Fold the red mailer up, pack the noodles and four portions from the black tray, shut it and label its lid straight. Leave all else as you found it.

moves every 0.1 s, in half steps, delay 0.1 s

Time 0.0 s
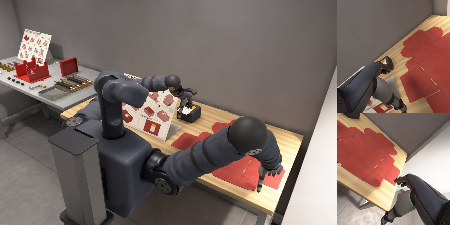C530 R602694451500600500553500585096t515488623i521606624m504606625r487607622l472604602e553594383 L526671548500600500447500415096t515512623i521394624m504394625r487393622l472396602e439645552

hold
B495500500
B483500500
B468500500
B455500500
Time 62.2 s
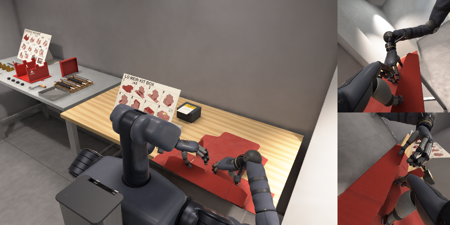C530 R573722482513597521418498557096t516490622i521602625m504606626r488607622l472604602e593706390 L540707489546588488414547520065t515493625i521413625m504413625r488412622l473410609e440720474

hold
Lt493507499
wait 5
Lt494506499
Ri504489503 Lt494505499
hold
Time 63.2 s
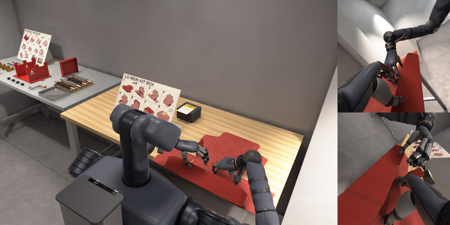C530 R573722482513597521418498557096t516490622i521602625m504606626r488607622l472604602e593706390 L540707489546588488414547520067t515495624i521413625m504413625r488412622l473410609e440720474

L500508507t494504499
Ri504490502 L496500501501496502500
Ri504491502 L487490492501492502500t494504499
Ri504492502 L478488484501488502500t496502499
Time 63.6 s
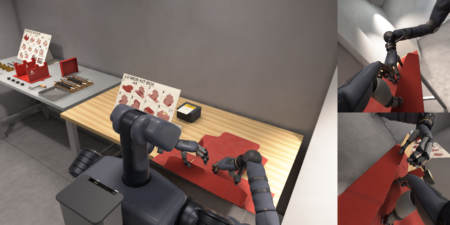C530 R573722483512597521418498557096t516490622i521601626m504606626r488607622l472604602e593706390 L540706489545589490413546519068t512496624i521413625m504413625r488412622l473410609e440720474

L472490478501486502500t498500500
L467494475500484503500t500499500
Ri504493502 L460500475500482503500t501498500
L449508485500480500500t502498500
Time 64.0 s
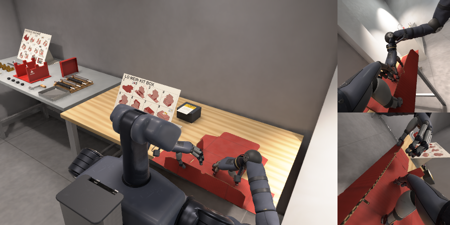C530 R573722483513597521418498557096t516490622i522601626m504606626r488607622l472604602e593706390 L533704484545589495411545509068t511496623i521413625m504413625r488412622l473410609e434722471

Ri503494501 L443514496499482496500
L443520509498496484500t503499501e425516448
Ri503496501 L448524520499508474500e425512443
Ri503498501 L450526526498512470500e433508445
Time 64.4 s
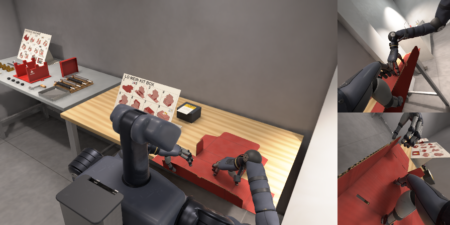C530 R573722483513597521418498557096t516490622i522600626m504606626r488607622l472604602e593706390 L521707484552585499415552502066t514494624i521413625m504413625r488412622l473410609e420725463

Ri503499500 L449524529496512471500e447504450
Ri503500500 L444520538497510475500e462502461
Ri503501500 L447514546499508481500
Ri503502500 L473504541500504490500
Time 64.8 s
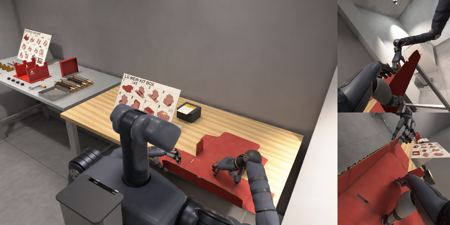C530 R573722483513597521418499557096t516490622i522601626m504606626r488607622l472604602e593706390 L509711490568573493427569507066t515494624i521413625m504413625r488412622l473410609e408726452

Ri502502499 L505494534500504497500
Ri502503499 L524486530500506503500
L530486528501508504500
Ri502504499 L534488527501510504500
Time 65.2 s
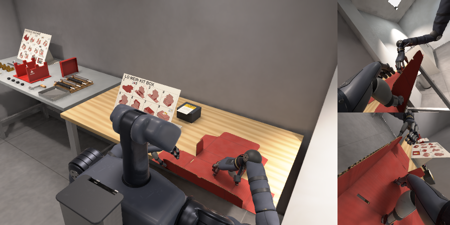C530 R573722482513597521418499557096t516491622i521602625m504606626r488607622l472604602e593706390 L510709497569571490429570510066t515494624i521413625m504413625r488412622l473410609e410725456

Ri502504499 L539488524501512504500
Ri503504498 L542488517502514506500
Ri503504498 L544490510502514506500t499498500
Ri502505498 L545490504501514504500t499497500
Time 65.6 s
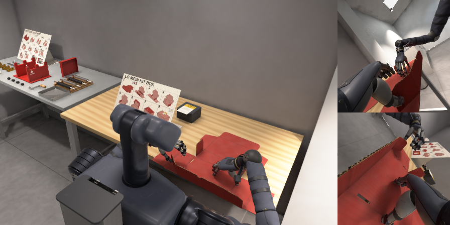C530 R574722482513597521418499557096t516491622i521603625m504606626r488607622l472604602e593706390 L518706501565574484428567518068t515496624i521413625m504413625r488412622l473410609e418722467

L545490497501514504500
Ri502506498 L545492490501514504500t499496500
L543496484502514506500
Ri502506497m500500499 L541500478504514505500
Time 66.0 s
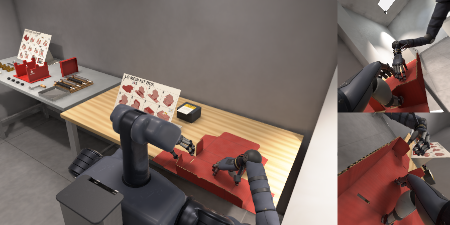C530 R574722482514597521418499557096t516492622i521605625m504606626r488607622l472604602e593706390 L527705500560576478428564526067t515495624i521413625m504413625r488412622l473410609e428719474

L537500473502514503500t500497500
L531502468501514504500
L525502460502516506500
Ri501503499 L518502457504514505500
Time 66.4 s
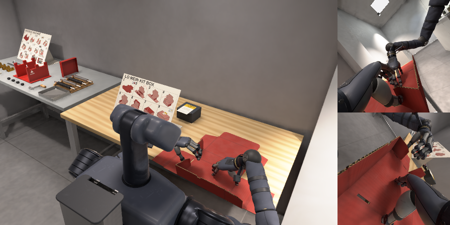C530 R573722482514597520418500557096t516491622i522607624m504606625r488607622l472604602e593706390 L534705493555579473429561535065t514493624i521413625m504413625r488412622l473410609e435717477

Rm501500501 L512504455502514503500t501498500
Ri501502499 L503506456501514504500
Rm501500501 L499508461501512504500
Ri500501500 L497508468501508502500
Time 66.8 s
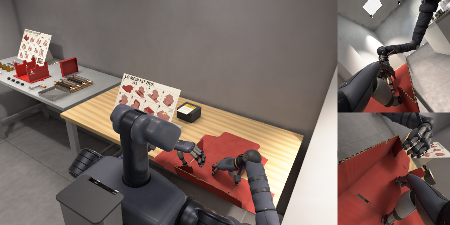C530 R573722482514597520417500556096t516491622i522608623m504606625r488607622l472604602e593706390 L536705483549581469431558544065t514493624i521413625m504413625r488412622l473410609e438717477

Ri500500501 L495508476500506500500t501499500
L497506485
Ri500498501 L500504493t502500500
L500502497t502501501
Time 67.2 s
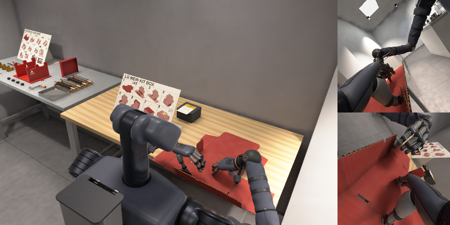C530 R573722482514597521417500556096t516491622i522608624m504606625r488607622l472604602e593706390 L535707478548582467433558546064t514492624i521413625m504413625r488412622l473410609e437719475

Ri499499500
Ri499498500
Rm502501500
Lt501501500
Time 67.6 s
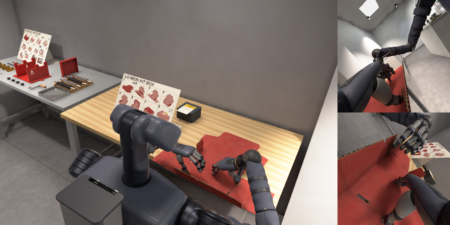C530 R573722482514597521417500556096t516491622i521605624m504606625r488607622l472604602e593706390 L534707478548582467433558546065t515493625i521413625m504413625r488412622l473410609e437719475

L503500508
L507496527500494500500
L508492549498488497500t501501499
L502492565496482495500t500501499
Rt503501501 L496496567496482495500
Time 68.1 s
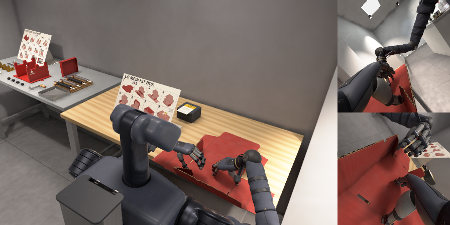C530 R573722482514597521417500556096t516491622i521605624m504606625r488607622l472604602e593706390 L535705483550581469431559543066t516493625i521413625m504413625r488412622l473410609e437718476

L496498542498488497500
Lt499500500
hold
L503502500
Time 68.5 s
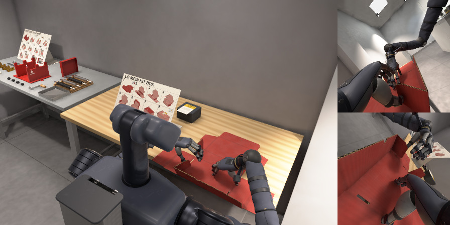C530 R573722482514597521417500556096t516490623i521605624m504606625r488607622l472604602e593706390 L535705492554579472429561536066t516494624i521413625m504413625r488412622l473410609e436717477

Rt503501500i501502500
Rm501501501
hold
Rm500501501
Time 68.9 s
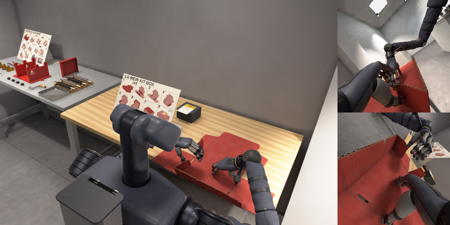C530 R573722482514597521417500556096t516491622i521607624m505607625r488607622l472604602e593706390 L535705492554579472429561536066t515494624i521413625m504413625r488412622l473410609e436717477

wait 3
Ri500499501m500500499
L502486506t500490500i500509500m500508500r500508500l500508500
Ri500498501 L499458513t500487500i500513500m500512500r500512500l500512500
L503442528504502505500t500487500i500512500m500512500r500512500l500511500
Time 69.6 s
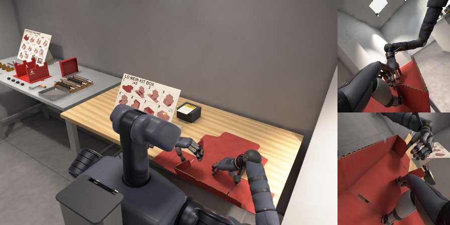C530 R573722482514597521417500556096t516491622i521606624m504607625r488607622l472604602e593706390 L535703492554579472429561536063t515493624i521415625m504414625r488414622l473413609e436717478

Rm500499501 L511444546512504513500t500496500i500502500m500501500r500506500l500504500
L519462558517504520500t501483497i500508499m500503499r500504500l500503500
L523486560520506525500t500498500i500502500m500503500
R495504504i500498501 L525504558521506526500t500497500i500503500m500502500
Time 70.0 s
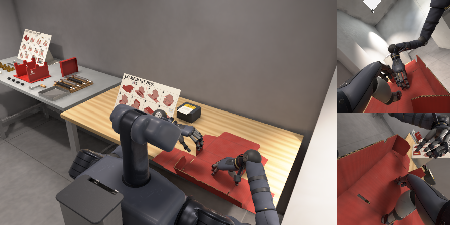C530 R573722482514597521417500556096t516491622i521606624m504607625r488607622l472604602e593706390 L536693501547585477425552542039t515479624i521426625m504423625r488425622l473423609e443706488

R482484513498502501500 L526508557523506525500t501485496i500510498m500506499
R469480522500504500500 L525510556523506525500t500503500i500499500m500502500
R460494526500504500500t498498501i500501500 L523508555524506527500
R466514522500504500500t497497501 L523508555524506527500
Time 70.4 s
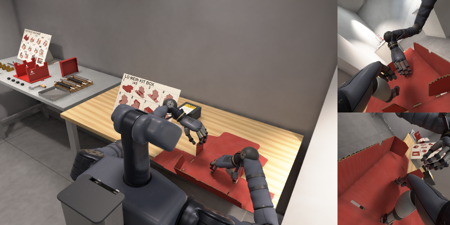C530 R570720485514597520418500557096t518491623i521604625m504606626r488607622l472604602e592705393 L541694514528595490420529552021t516467622i521434624m504429624r488427622l473425609e453691495

R485526511i500502499 L525508556523506525500t500504501
R497522502 L521518546521506522500t500501501
R502516499t499500500 L514532529515504514500
Ri501501500 L506534518507502507500
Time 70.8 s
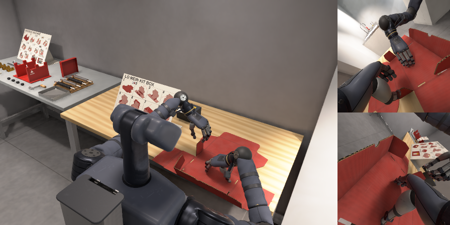C530 R565722488513597520419499559096t515488623i520605624m504606625r488607622l472604602e590707395 L545697526509599505419505559035t515478624i521428625m504428625r488427622l473425609e465677497

hold
L502504503
Rm500501500
L501502502
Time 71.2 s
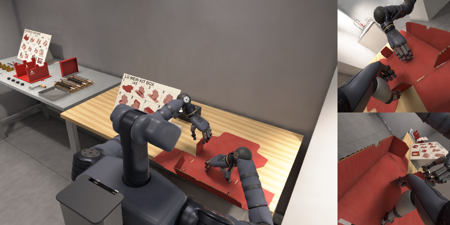C530 R565722488513597521419498559096t515487623i520605624m504606625r488607622l472604602e590707395 L546701528506599508420500560035t515478624i521428625m504428625r488427622l473425609e467677497

L500508503t500495500i500504500m500504500r500505500l500505500
Ri502501499 L500518503
L501524504t500495500i500504500m500504500r500505500l500505500
L504524505t500495500i500504500m500504500r500505500l500505500
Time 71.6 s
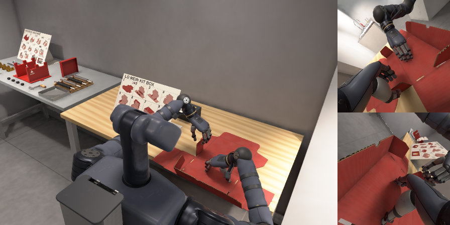C530 R565722488513597521419499559096t515487623i521605624m504606625r488607622l472604602e590707395 L545703528506599508420500560029t515475624i521431625m504431625r488430622l473428609e466678497

L502520503t500496500i500504500m500504500r500505500l500505500
Ri502503499 L501514502t500496500i500504500m500504500r500505500l500505500
L501508502t500496500i500504500m500504500r500505500l500505500
Lt500496500i500504500m500504500r500505500l500505500
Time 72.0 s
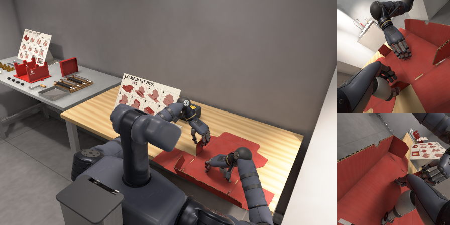C530 R565722488513597521419498559096t515487623i521604625m504606625r488607622l472604602e590707395 L546706529506599508420500560019t515470624i521435625m504436625r488436622l473434609e466679496

Ri502503499 Lt500495500i500504500m500504500r500505500l500505500
Rt501502500m501501500 Lt500495500i500504500m500504500r500505500l500505500
Lt500495500i500504500m500504500r500505500l500505500
Lt500495500i500504500m500504500r500505500l500505500
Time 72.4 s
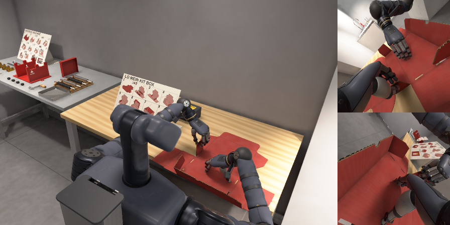C530 R565722488513597521419498559096t515487623i521606624m504606625r488607622l472604602e590707395 L546707529506599508420500560009t515465625i521440625m504441625r488443622l472441609e466679496

R500514500t501502501 L500502503t500495500i500505500m500504500r500505500l500505500
Lt500498500i500505500m500504500
L497502500506498495500t500500499i500505500m500504500r500500499
L493500490516498488500t500490497i500503499m500501500r500503499l500502500
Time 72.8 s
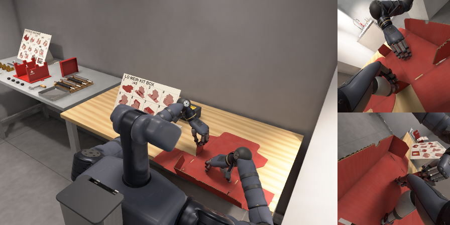C530 R565722488514597521419499559096t515487623i521606624m504607625r488607622l472604602e590707395 L546707529506599508420500560001t515462625i521446626m504446625r487447623l472447609e466679496

Rm500500501 L486500483524500482500t503473489i499510495m500504497r501504498
L482500478526500479500t506460479i499517491m501508495r501505498
L482502476528500477500t507458475i498521489m501511494r501508497
Ri500501500 L484504477528500477500r501508496
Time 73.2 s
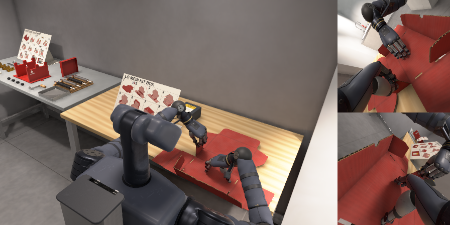C530 R565722488513597521419499559096t515488623i522606624m504607625r488607622l472604602e590707395 L544706526518595524419500559000t514459624i519446625m504446625r487446622l472448609e455689496

L484506477526500479500t508460476i502522489r501509496
Rt500502501m499499501 L482510476524500482500
Ri499500500 L484514474519500486500i498521489m501511494
Rm499498501 L484518474515500489500
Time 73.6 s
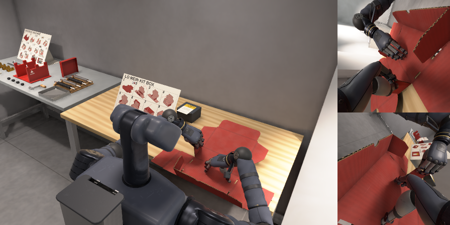C530 R565722488513597521419499558096t515488623i522607624m504608625r488607622l472604602e590707395 L540706522532584544420500559000t514458624i520447625m504446625r487447622l472448609e441698493

Rt501502500i499500500 L484524477
Rm500498500 L483532480497500502500
L484538482489500508500
Rt502503501m500497500 L486546483482500513500l501502499
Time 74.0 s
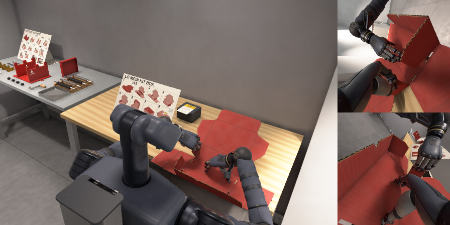C530 R565722487513597521419499558096t514488623i521607624m504608625r488607622l472604602e590707395 L537708517537578550420500560000t514458624i521447625m505447624r487447622l472448609e434702490

Rt502504501i499499500 L489552488477500516500
Rt503504501 L493558493475500520500t508459475r502506497
Rt503505501m501496501 L496558501472498523500
Rt504505501 L497556507471498521500
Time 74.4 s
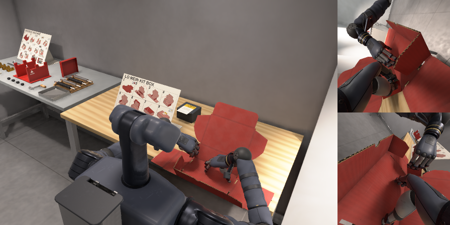C530 R565722487514597521419499558096t514488623i520607623m503607625r488607622l472604602e590707395 L534713512531586541420500560000t513458624i521447625m505447624r487448622l472448609e434703490

Rt504503501i501498501 L500550510476498518500
Ri501497501 L501550512480498517500
Rt504502500 L501538512485498513500
Ri501497501m502497501
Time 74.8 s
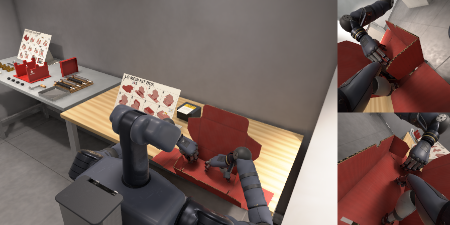C530 R565722488514597521419499559096t514490623i520607624m503607625r488607622l472604602e590707395 L533720511520594527420500560000t515457624i522445626m505446624r488448621l473449609e438702490

Rm502497501 Lt506461476r501504498
Ri502495502 L501524512
Rt504502501i501494502
Rt504502501i501493502
Ri501493502
Ri501492502
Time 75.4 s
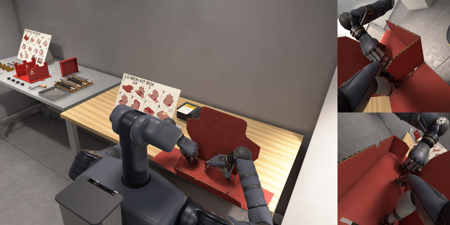C530 R565722488514597521419499559096t515489622i521605624m504606626r488607622l472604602e589707395 L533721511519595525420500560000t515457624i522445626m505446624r488448621l473449609e439702490

Rt505503501i501491502
hold
Ri501490503
Ri501489503m501499500
Ri501488503
Ri501488503m500500499
hold
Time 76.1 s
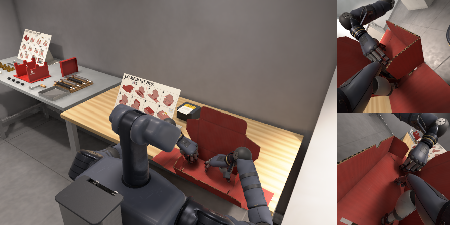C530 R565722488513597521419498559096t516489623i521603625m505604625r488607622l472604602e589707395 L533721511519595525420500560000t515457624i522445626m505446624r488448621l473449609e439702490

Rm499502500
Rt503502500m499502500
hold
Ri502489502
Rt503503501
hold
Rt502502501
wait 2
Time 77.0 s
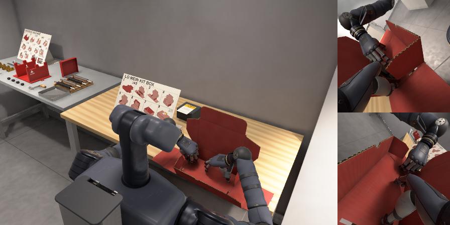C530 R565722488513597521419498559096t516489623i521602625m504606625r488607622l472604602e589707395 L533721511519595525420500560000t515457624i522445626m505446624r488448621l473449609e439702490

Rt502503500
hold
Rt501503500
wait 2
R504486495498508504500t500513504i501487503m500495500r500495500l500496502e498504497 Lt506463479i498521490m499509496r500503499
R501452487500516510500t499513503i500485501m500488500r500488500l500491505 Lt504468484i498518492m499508497r500502499l500501500
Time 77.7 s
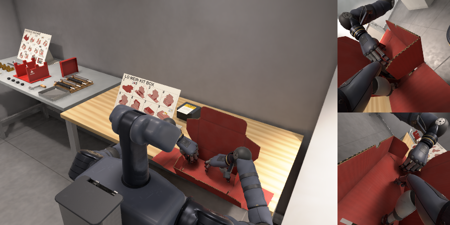C530 R565722488513597521419498559096t516490622i521602625m504606625r488607622l472604602e589707395 L533721511519595525420500560000t515457624i522445626m505446624r488448621l473449609e439702490

R496422484503522515500t499509501i499493499m500488500r500489500 Lt504472486i499516493m500507497
R492414481506528518500t499507499i500498498m500488500r500489500l500494503 Lt504475489i499515494m501506498r500502499
R483430483507532517500t500501499i500505499m500499500l500495502 Lt503477490i497514494r500501500
R476454483508532514500t500511500i500498500m500497500r500494500l500495502 Lt503478491i498513495m500505498
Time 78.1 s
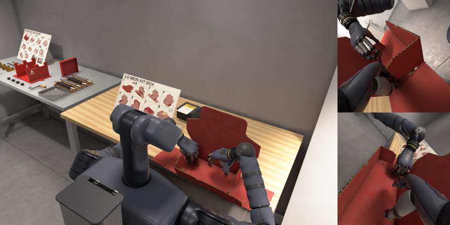C530 R563707483506597522430489571071t515504625i521587626m504593625r488594622l472595607e591706394 L534721511519595525420500560000t515457624i522444626m504446624r488447621l473449609e439702491

R468474483507532513500t500501500i500499500m500499500 Lt503479491
R465484486508534511500t500507500i500495500m500496500 Lt503480491i500512495
R463490487508534511500t500497500i500500499m500497500 Lt503481492r500502499
R461492486507534510500i500501500 L500522507t502481492m500505498l500501500
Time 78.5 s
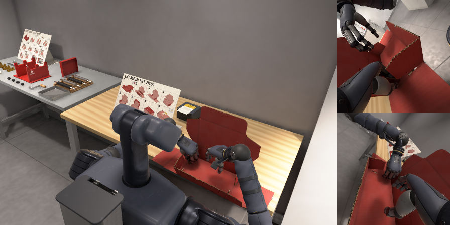C530 R557700479503596527452478585064t515509625i521587626m504590625r488588622l472591609e589710391 L534721511519595524420500560000t515457624i521444626m504446625r488447621l473449609e439702491

R461494486509534509500
R462494488509536509500t500498500m500499500 Lt502482492l499500500
R463492487507536510500 Li499511496
R462490485508534511500
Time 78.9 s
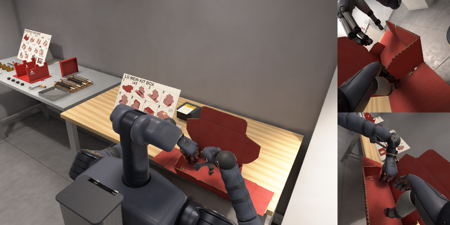C530 R548697476504594532477469592066t515507625i521588626m504588625r488588622l472590609e582716391 L534721511519595524420500560000t515457624i521444626m504446625r487447621l472449609e439702491

R461492486509534509500
R462496488509534509500e462514522
R463508492507532510500e476506518 Li500511496l501501500
R464522499506528508500e484504509
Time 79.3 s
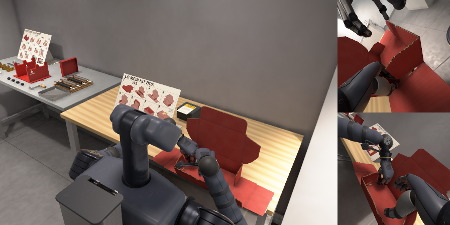C530 R540695472506592538504462592066t515507625i521588626m504587625r488588622l472590609e574720395 L534721511519595524420500560000t514457624i520444626m504446625r487447621l472449609e439702491

R474536509505518504500e488508494
R484550516e492514479
R492556520
R495550521
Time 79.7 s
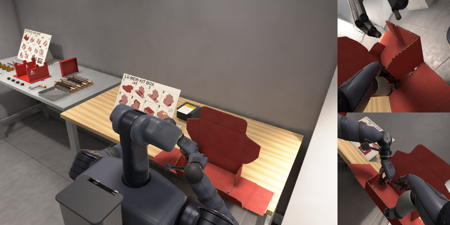C530 R533702473508591540519459589066t515507625i521588626m504587625r488588622l472590609e571722394 L534721511519595524420501560000t515457624i521444626m504446625r487447621l472449610e439702491

R502526520
R511500522
R518488524
R518488524 L500522507498500501500
